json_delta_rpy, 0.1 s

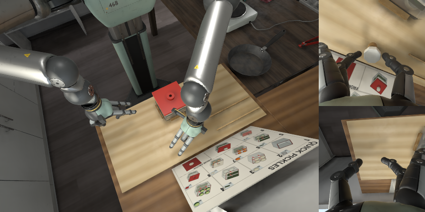R 448 -271 164, -1 0 -100, -2 100 0, 45, tips 0 -32 144, 23 100 132, 0 30 146, -23 103 129. L 626 8 72, 0 -4 -100, -38 92 -3, 50, tips 0 35 145, 23 -101 131, 0 -33 147, -23 -103 129. Base. Camera 777 -138 761, -43 11 -90, 44 89 -10

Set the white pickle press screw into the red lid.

{"left": {"grip": 0.31}}
